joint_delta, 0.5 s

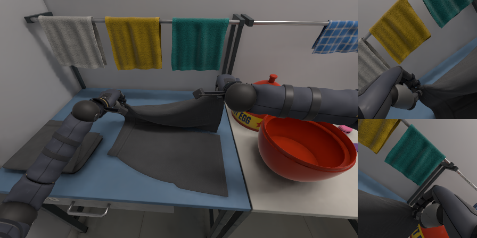R joints 99 42 -100 113 -153 73 -90, 639 -152 997, 50 -4 -87, 86 -7 50, 0, tips 15 44 123, 19 59 126, 4 58 126, -12 51 122, -28 52 109. L joints 35 35 -24 101 20 -56 26, 682 252 912, 50 -4 -87, -86 7 -50, 0, tips 16 -46 121, 22 -60 126, 3 -57 125, -12 -52 122, -28 -54 109. Torso joints 609. Base. Head 0 42. Camera 134 0 1327, 74 0 -67, 0 -100 0

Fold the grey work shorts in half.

R490450505402504443474500t504529485i500478491m500489495r500500499l500500500 L540488495421514529475500t504476487i499522491m501509496r500500500l500500500 B463500485
